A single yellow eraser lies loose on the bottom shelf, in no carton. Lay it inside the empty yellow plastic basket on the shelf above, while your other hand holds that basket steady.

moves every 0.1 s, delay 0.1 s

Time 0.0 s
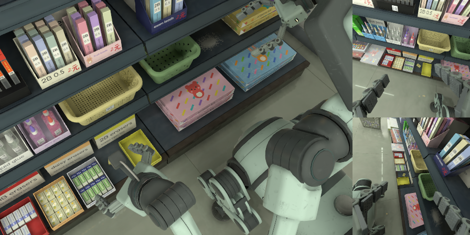C559 R554664415426567489476490597116e656682447 L472671317452573549552478582116e543685241

hold
R497502500501499500500 L499505503500501500500
R493505499502499500494 L498513507500503501494
R488507499503498500500 L496523512500505501500
R484509499504497500488 L495531516499506502490
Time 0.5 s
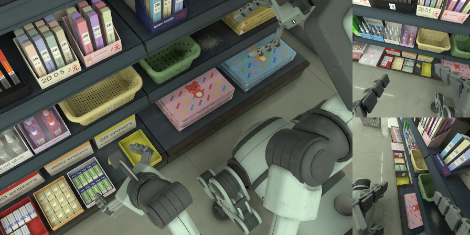C559 R552666415427567489475488596116e655682447 L472675319453573551555479581116e544686242

R479513498505496500500 L493538519499508502500
R476515498506496500488 L493542521500509502493
R473516498506496500500 L492544523500509503500
R472517498507495500493 L492545523499509503496
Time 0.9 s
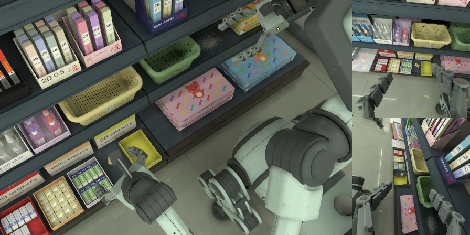C559 R542672414427568490469481593098e648684447 L468692328458572555565481573102e549690244

R471518498507495500500 L493545523499509502500
R471518497507495501494 L493544523500509502496
R472519497507495501500 L492544523500509503500e494506507
R472519498507496501494 L492544522499509503496
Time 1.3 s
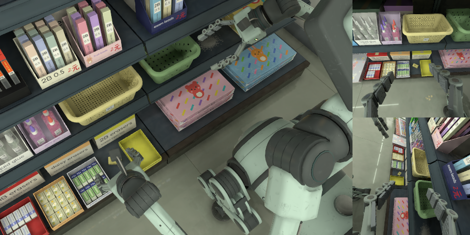C559 R529680412428569492462471588087e640685445 L465712338464571560575485564094e549694248

R472519498507496501500 L493544522499510503500
R472519497507496502493 L492544523499510502495
R473520497507496502500 L492545523500509502500
R473521496507497502494 L492545523500509503496
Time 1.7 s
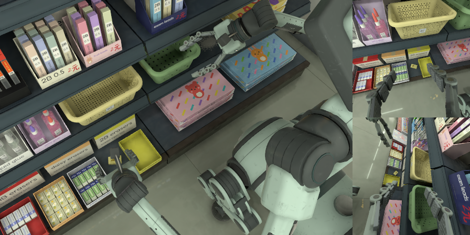C559 R517689411427568495457461581075e632687442 L461732348470571564585488552085e543697252

R473520496506497503500 L492544522499509503500
R473521497506497503494 L492544522499509502496
R473521497506497504500 L492544522499509502500
R473521497506497504495 L492544523499509503496e485512526
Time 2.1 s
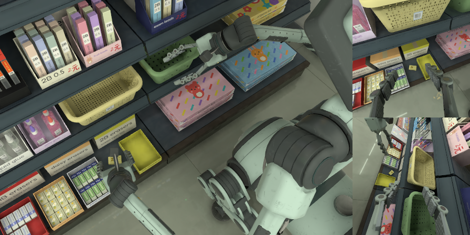C559 R504698410425566498455451575064e625689439 L458752358477570567591492540077e536701259

R474521497506498503500 L492544523499509503500e486513530
R475520496506498503496 L492544523499509502496e485512532
R478518497506498504500 L492543522499509502500e485512534
R481516498505498503500 L492542521500508503500
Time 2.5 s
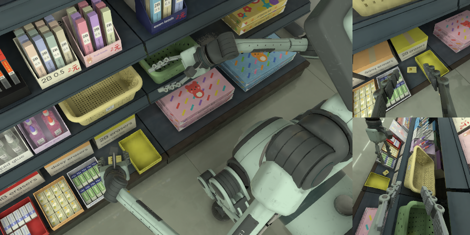C559 R493707408422562501455442568056e619692434 L454771369484571569596496526068e528706272

R483513498504498502500 L493538519500507503500
R486511498503498502496 L494531516499506502496
R489508498502499502500 L496523512499505501500
R493507499502500502500 L497517508499503501500
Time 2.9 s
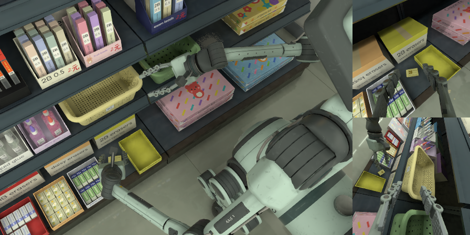C559 R486712407420560502455437563052e615693431 L451786376490570570599499515064e523710287

R496504499 L498510505499502501500
hold
hold
R500499501 L500500500
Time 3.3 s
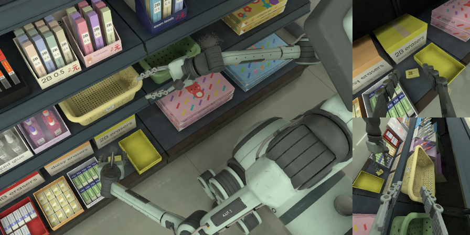C559 R484714406419559503456436562052e614694430 L451790378491571570599500513064e521711293

hold
R497501500 L500505501
R493505500 L499513504
R489508500 L498522506
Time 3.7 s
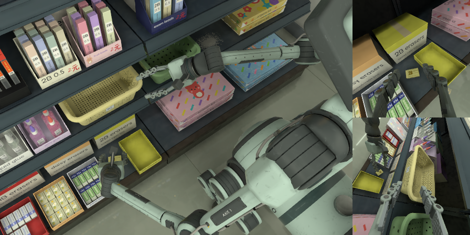C559 R483714407419558503456436562052e614694429 L450792378491571570599500513064e520711293

R487509501 L498527507500501500500
R486509500 L499527507
R486510500 L499523506
R486509500 L498519504
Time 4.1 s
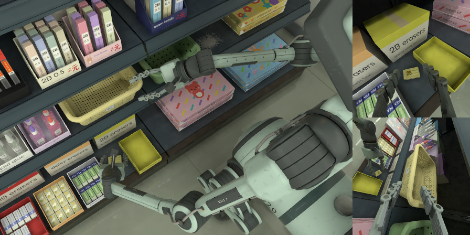C559 R478718407419559503456436562052e610694427 L450803382492570571599500512064e518711306

R487509500 L499516503
R489508500500499500500 L499513502
R492506500 L500512502
R495503500500500500500 L500508502
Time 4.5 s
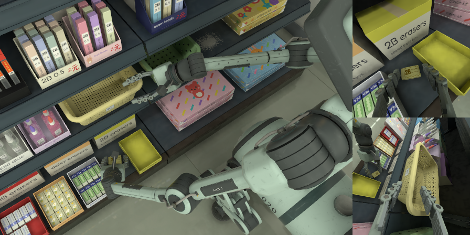C559 R472722407419559502455436562052e605693424 L449810383492570570599500512064e513709317

L500503501
hold
R501500500500500500460 L500500499500500500460
R500500500500500500460 L500500499500500500460
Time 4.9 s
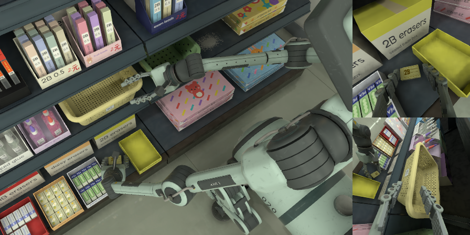C559 R471722407419559502455436562052e604692424 L449811383492571570599500512064e511706321

R500500500500500500460 L500500500500500500460
hold
L500500500500500500460
R500500501500500500460 L500500500500500500460
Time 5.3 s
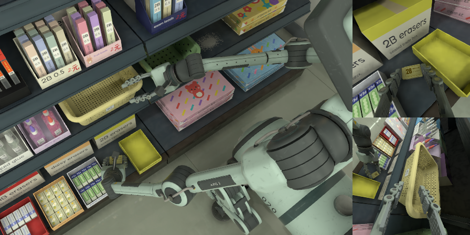C559 R471722407419559502455436562038e604693424 L449811383491570570599500512053e511706321

R500500501500500500469 L500501500500500500490
R500500500 L500501500500500500490
L500501500500500500490
L500501500499500500490
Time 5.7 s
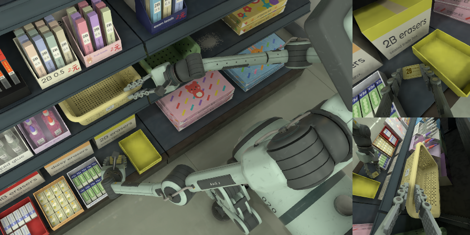C559 R471722407419559502455436562016e604692424 L449811383492570570599500512048e510706322

L500501500499500500490
L500501500500500500500
hold
hold
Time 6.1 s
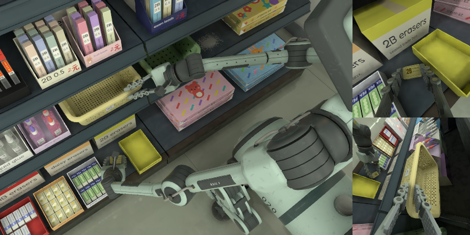C559 R471722407419559502455436562015e604693424 L449811383492571570599500512048e510706321

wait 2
L500493497
L501484496
L502474495
L503466495502499500500e518508458
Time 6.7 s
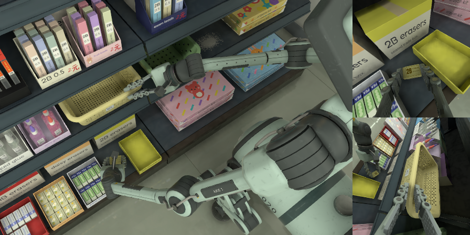C559 R471722407419559502455436562015e604693424 L449808382492571569599500512048e515710313

L504459494503498500500
L504455496503496501500
L503452497504494501500
L503448499506493502500e515497465
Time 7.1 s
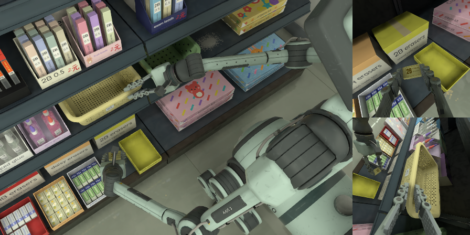C559 R471722407419559502455436562015e604692424 L451791380488570570599501516048e522712293

L502447499507492502500e516497470
L501447499507492502500e515497473
L502446499506492502500e514497477
L502446498506491502500e515498482
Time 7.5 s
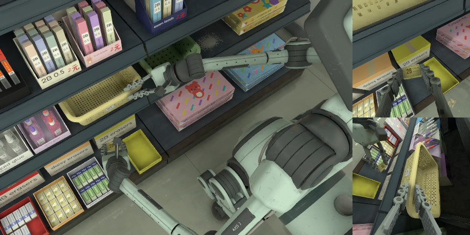C559 R471722407419559502455436562015e604692424 L453768379478563574596502527048e528710279

L501447498506491502500e517500488
L501447499506492502500e517503494
L501447499506491502500
L501447498506491502500
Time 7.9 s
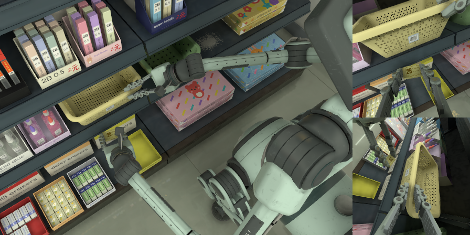C559 R471722407419559502455436562015e604692424 L454744379466556575592502540048e536710273

L502448499506492502500
L501449499506492502500
L501455498505492502500
L501462499504493502500
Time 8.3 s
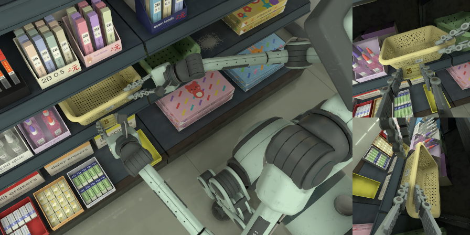C559 R471722407419559502455436562015e604692424 L456721378455549575586501551048e542712274

L501471500503495502500
L500480500502497501500
L500489500
L500496500501499500500
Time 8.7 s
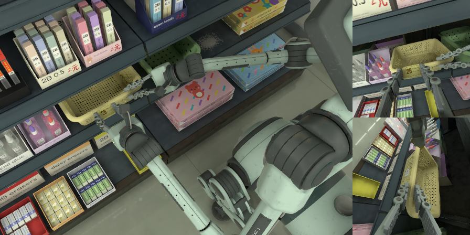C559 R471722407419559502455436562015e604692424 L456708378448545573581500558048e544715278

hold
L500500500
hold
L496502506501500501500
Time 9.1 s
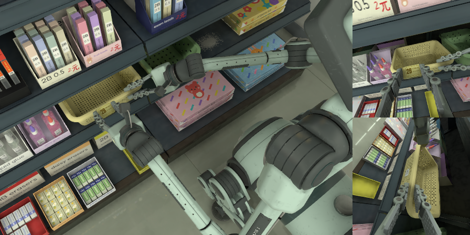C559 R471722407419559502455436562015e604692424 L456707378447544573581500559048e544715279

L490506514502500502500
L484510523503500502500
L478512530505500503500
L476515534505500504500
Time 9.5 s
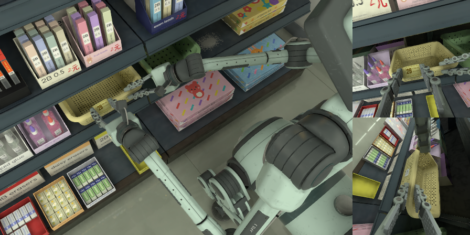C559 R471722407419559502455436562015e604692424 L452709383446541574581500559048e542716284

L476516535504500503500
L479518532
L481521527
L484522523498500499500
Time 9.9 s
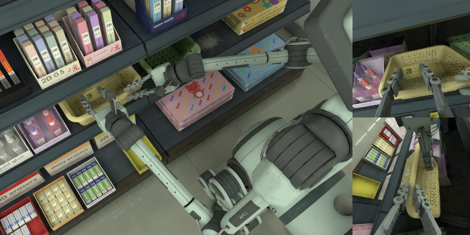C559 R471722407419559502455436562015e604692424 L441716398445534576581500558048e535717296

L486521520496500497500
L489518516494500496500
L492516511493500495500
L496512506492500495500
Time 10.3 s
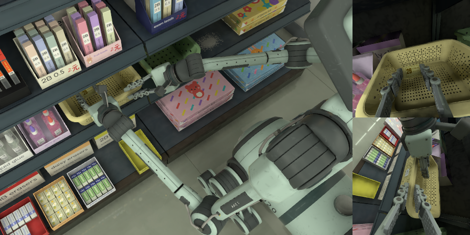C559 R471722407419559502455436562015e604692424 L435725407447540574581500558048e529717305

L498507502492500495500
L499505501492500494500
L500505500492500494500
L500505499492500494500
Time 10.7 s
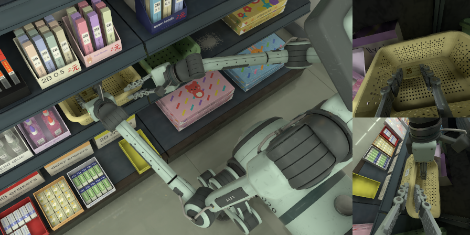C559 R471722407419559502455436562015e604692424 L434730409451553569581500558048e525715310

L501506498492500494500
L501505498492500495500
L502506498492500495500
L502506498493500495500
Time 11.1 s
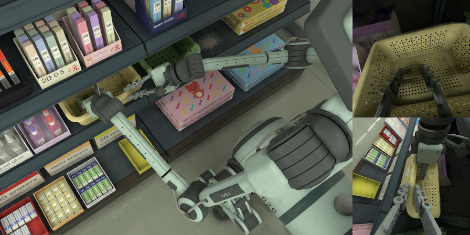C559 R471722407419559502455436562015e604692424 L434732408456565562581500558048e521713313

L502507497493500495500
L502506497494500496500
L502506497494500496500e491495502
L502506497495500496500e489494499
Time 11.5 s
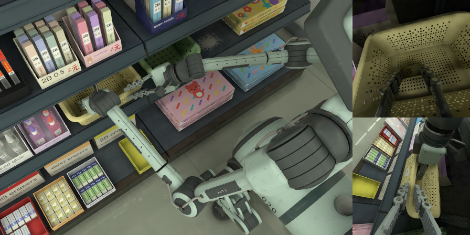C559 R471722407419559502455436562015e604692424 L435735407461574554581500559048e517711315

L501505498496500497520e489494497
L501504498497500498500e493495498
hold
hold
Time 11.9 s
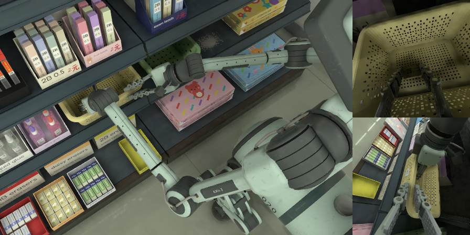C559 R471722407419559502455436562015e604692424 L435737406464579549581500559049e513709315

hold
hold
hold
hold
L499497502502500502500
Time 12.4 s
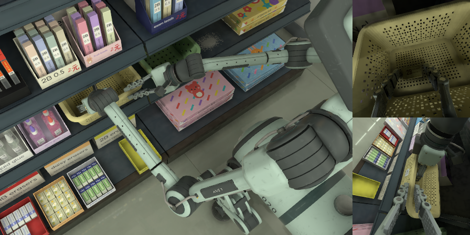C559 R471722407419559502455436562015e604692424 L435737406464579549581500559068e513708315

L498494503505500503500
L498493503506500504500
L498493503507500505500
L498492504507500505500
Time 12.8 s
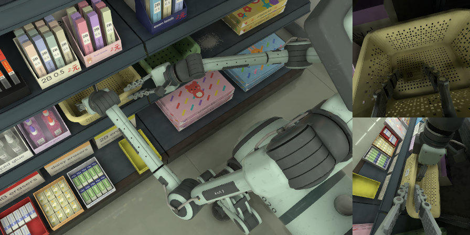C559 R471722407419559502455436562015e604692424 L435735407461574555581500559068e514709313

L498493503507500505500
L498492503508500506500
L498493502509500507500
L499494501510500507500
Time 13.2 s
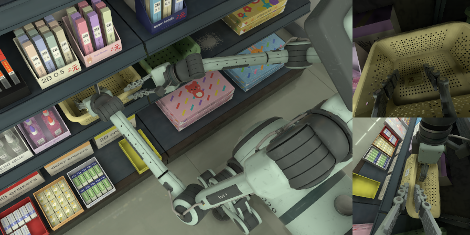C559 R471722407419559502455436562015e604692424 L434731409455563563581500559068e518711310

L500494501510500506500
L500493500509500506500
L501493498509500506500
L504490495509500506500
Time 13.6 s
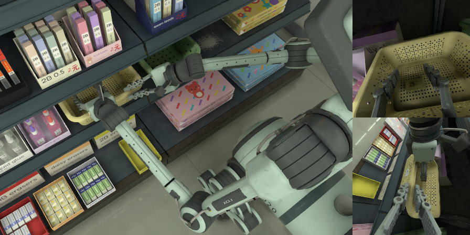C559 R471722407419559502455436562015e604692424 L434728409449549571581500559068e523714306

R500500500500500500537 L507485491509500507500
L511476484508500506500
L516477477505500504500
L519477473503500502500
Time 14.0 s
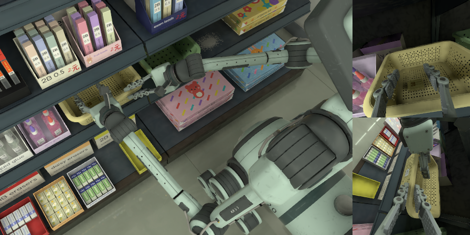C559 R471722407419559502455435562015e604692424 L438721403445536576581500559068e529715298

L521479469501500500507
L524482465499500499500
R501499500 L527487463497500498512
R508494500 L527489462496500497500
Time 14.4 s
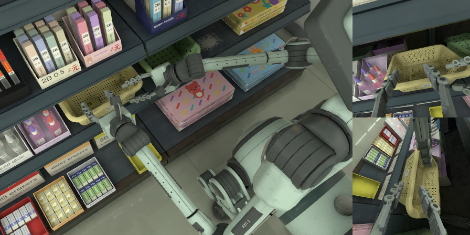C559 R471722407419559502455436562050e604692424 L448712389445535576581500559068e537715286

R517489499 L526490463496500497516
R526482497 L522492468496501497500
R531479495 L518494475497501497500
R531482490 L513496482497500498500
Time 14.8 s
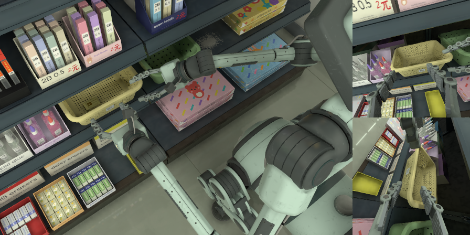C559 R480716406419558502455435562052e610693427 L459708374447542574581500558084e545712271

R527487486 L509498487
R520492487 L504500493
R513495490
R506498495 L500500500
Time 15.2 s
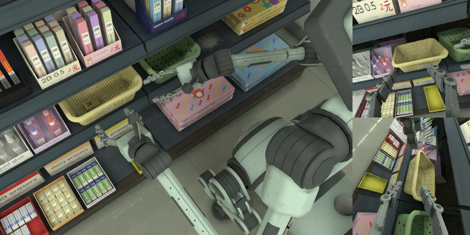C559 R491711401419558502455435562052e618695430 L462706370447544573581500559084e549709266

hold
R500500500
hold
hold
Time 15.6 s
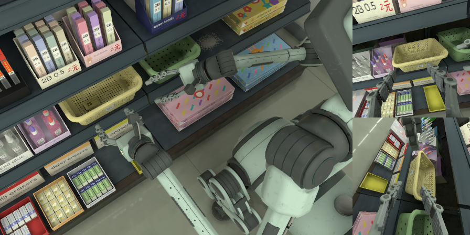C559 R492711400419559502455436562052e618696430 L462706370447544573581500558084e549709266

hold
hold
hold
hold
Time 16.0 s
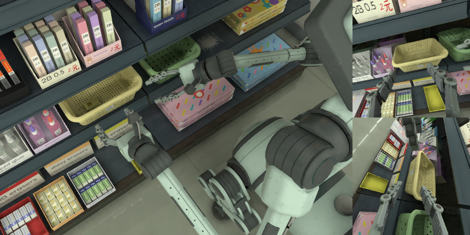C559 R492711400419559502455436562052e618696430 L462706370447544573581500559084e549709266

done
